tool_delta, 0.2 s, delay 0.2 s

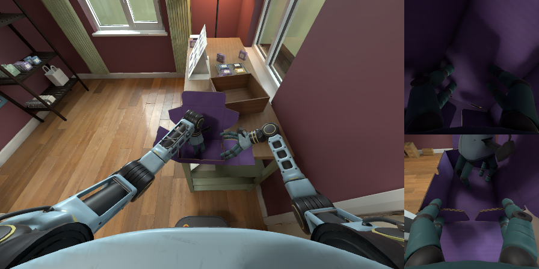R 114 589 352, -82 57 5, 6 0 100, 105, tips 19 -60 133, 19 61 133, -19 61 133, -19 -62 132. L -35 640 376, 0 100 0, 45 0 -89, 59, tips 18 37 131, 19 -38 131, -19 -36 131, -19 37 131. Base. Head 0 54. Camera 1477, 0 81 58, 100 0 0

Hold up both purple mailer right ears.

R498502503500500501473t499511501i500482503m500483504r500521503 L498500509500500500501t500500500i500500501m500496500r500501501 B500500500
